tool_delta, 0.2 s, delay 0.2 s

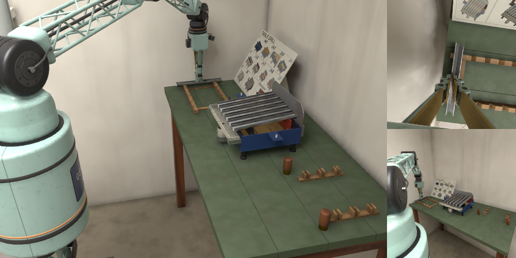R 7 750 1885, 0 100 0, 20 0 -98, 5. Base. Camera 795, -1 49 87, 100 3 0

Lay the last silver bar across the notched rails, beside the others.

R501505487500500500495 B500500500
